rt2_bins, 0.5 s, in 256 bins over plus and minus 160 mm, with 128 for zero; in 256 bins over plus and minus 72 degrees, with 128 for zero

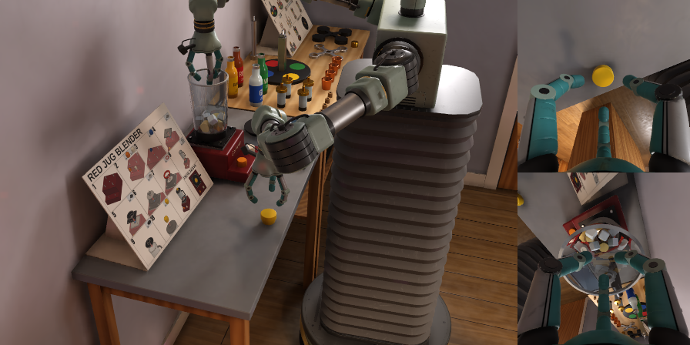R 599 22 314, 0 1 -100, 53 -85 -1, 39, tips 0 -28 147, 23 13 146, -24 14 146. L 348 273 90, 0 0 -100, 0 -100 0, 64, tips 0 40 146, 35 -20 147, -34 -20 146. Base. Camera 57 1598 1084, 19 -81 -56, -97 -23 0

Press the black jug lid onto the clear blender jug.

0 127 125 138 128 128 128 173 128 124 128 132 130 129 125 130 128 128 128 128 128 128 128 141 128 128 128 128 128 128 128 128 128 128 128 128
